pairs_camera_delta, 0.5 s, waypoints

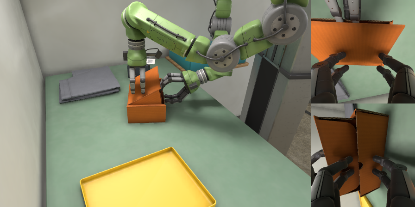R 38 -48 940, -91 38 18, 41 75 51, 47, tips 18 -32 146, 18 31 146, -18 31 146, -18 -31 146. L -68 -72 872, -1 84 54, 6 54 -84, 77, tips 18 44 147, 18 -49 147, -18 -44 146, -18 44 146. Base. Camera 540, 0 -84 -54

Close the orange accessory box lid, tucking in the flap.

R: position x=+42 y=-10 z=-4 rotation rx=-0.1 ry=+0.0 rz=+0.1 grip=+4 thumb thumb_x=+0 thumb_y=-2 thumb_z=+1 index index_x=+0 index_y=+1 index_z=+0 middle middle_x=+0 middle_y=+1 middle_z=+0 ring ring_x=+0 ring_y=-1 ring_z=+0 | L: position x=+12 y=+22 z=+14 rotation rx=-0.6 ry=-2.0 rz=+4.0 grip=-16 index index_x=+0 index_y=+6 index_z=+0 middle middle_x=+0 middle_y=+0 middle_z=+0 ring ring_x=+0 ring_y=+0 ring_z=+0 | base forward=-1 left=+0 turn_left=+0.0
